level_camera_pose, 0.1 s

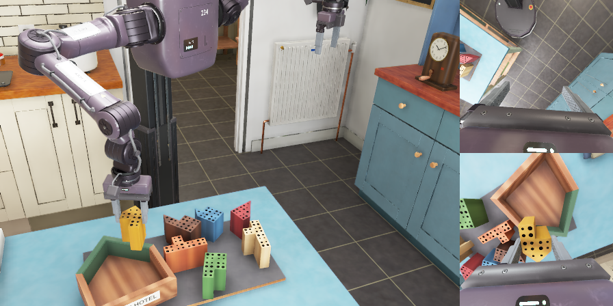R -234 682 831, 0 100 1, -100 0 3, 58. L 347 373 1402, 0 100 0, 62 0 79, 110. Camera 869, 2 50 87, 100 -3 0
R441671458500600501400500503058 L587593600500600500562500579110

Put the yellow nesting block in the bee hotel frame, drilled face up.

R432672456500600500405501468046 L587593601500600500562500579110
